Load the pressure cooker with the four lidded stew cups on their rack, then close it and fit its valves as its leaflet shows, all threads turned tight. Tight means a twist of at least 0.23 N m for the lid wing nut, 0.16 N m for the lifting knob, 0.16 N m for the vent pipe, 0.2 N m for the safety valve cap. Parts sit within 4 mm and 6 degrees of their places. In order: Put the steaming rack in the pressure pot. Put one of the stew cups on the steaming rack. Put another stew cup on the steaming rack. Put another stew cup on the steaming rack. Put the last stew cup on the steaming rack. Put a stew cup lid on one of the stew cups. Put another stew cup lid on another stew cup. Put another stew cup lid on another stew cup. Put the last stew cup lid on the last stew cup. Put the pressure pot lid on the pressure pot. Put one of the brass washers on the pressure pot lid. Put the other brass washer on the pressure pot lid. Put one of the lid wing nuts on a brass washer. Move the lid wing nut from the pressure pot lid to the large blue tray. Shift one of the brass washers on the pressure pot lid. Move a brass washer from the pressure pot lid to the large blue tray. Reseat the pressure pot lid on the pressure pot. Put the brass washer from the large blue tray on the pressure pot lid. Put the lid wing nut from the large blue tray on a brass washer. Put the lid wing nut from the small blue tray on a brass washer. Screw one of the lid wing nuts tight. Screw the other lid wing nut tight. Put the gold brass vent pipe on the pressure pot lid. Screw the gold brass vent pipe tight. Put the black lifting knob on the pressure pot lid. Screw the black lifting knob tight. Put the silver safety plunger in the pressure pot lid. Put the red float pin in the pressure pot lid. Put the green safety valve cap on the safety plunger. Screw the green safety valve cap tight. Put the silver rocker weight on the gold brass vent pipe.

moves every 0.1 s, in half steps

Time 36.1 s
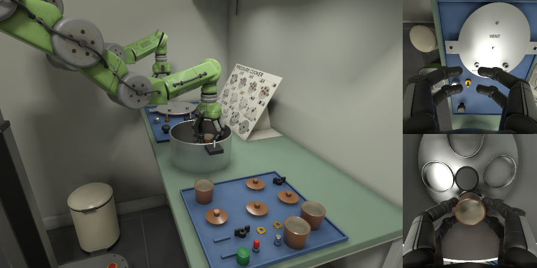C524 R507600466500600500413500549044t519471647i518531647m482529646r482473646e452538411 L449579572500600500595500530024t518520631i518480631m482480631r482520631e406527507

R498496496t500490500i500509500m500510500r500489500
R498492496t500487500i500514500m500514500r500484500
R498480496t500488500m500513500r500486500
R498466496i500506500
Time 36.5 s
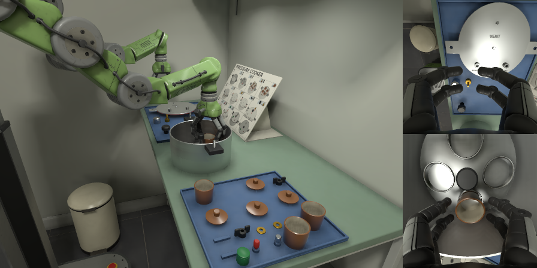C524 R507599466500600500412500548068t519458647i518543647m482541647r482459647e452539411 L448579572500600500595500530024t518520631i518480631m482480631r482520631e406527507

R499446498
R499428498
R494420487500506500500
R489424470498512501500
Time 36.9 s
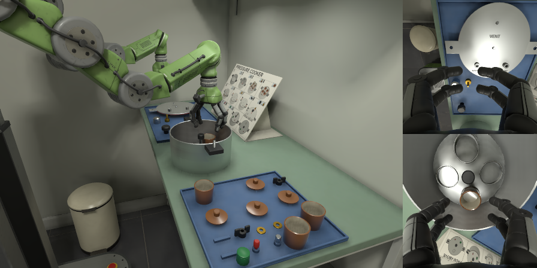C524 R507586465500600501413500550072t519456647i518544647m482544647r482456646e452538411 L449579572500600500595500530024t518520631i518480631m482480631r482520631e406527507

R486448462499516503500
R488472468499514503500
R491488473498514501500
R493492475498512501500
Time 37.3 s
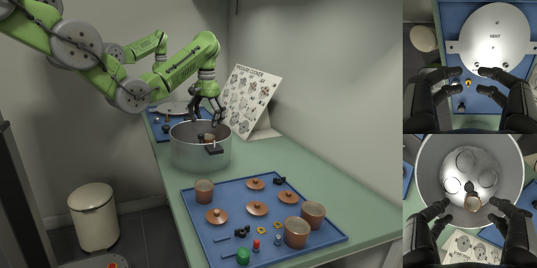C524 R505578459500600501419500559072t519456647i518544647m482544646r482456646e451541408 L448579571500600500595500530024t518520631i518480631m482480631r482520631e406527507

R492494477498512501500
R495496478498512501500
R492494477500512500500e499514492
R491490473501512502500
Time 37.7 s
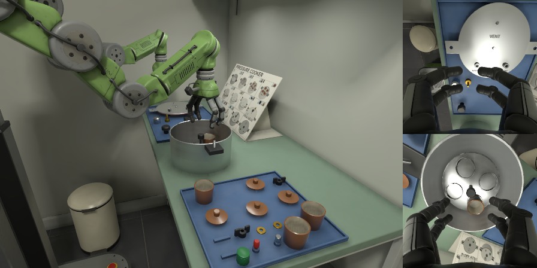C524 R503578455500600501425500566072t519456647i518544647m482544646r482456646e450543406 L448579572500600500595500530024t518520631i518480631m482480631r482520631e406527507

R489488474501512502500
R492488475500512500500
R492494475498512501500
R492490471500514500500
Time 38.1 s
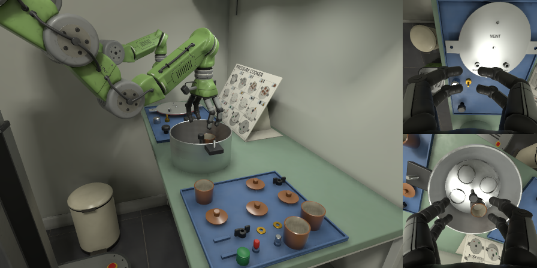C524 R502576450500600500431500572072t519456647i518544647m482544646r482456646e448542403 L448579571500600500595500530024t518520631i518480631m482480631r482520631e406524507

R488486446500528500500
R482482418500544500500
R481482395499556503500
R482488377495564504500
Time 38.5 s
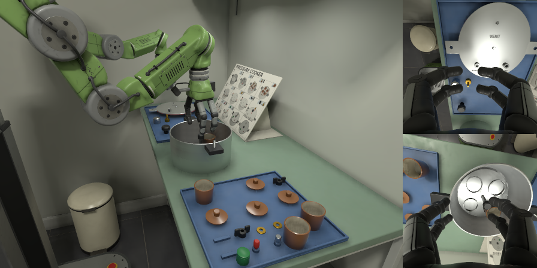C524 R499574434503600503457498590072t519456647i518544647m482544646r482456646e442542392 L448579572500600499595501530024t518520631i518480631m482480631r482520631e406519507

R488498366494570507500
R498512364495572509500e465474434 Le505574507
R507528369497572508500e470486441 Le505586507
R512548375496568506500e472494449 Le505594507
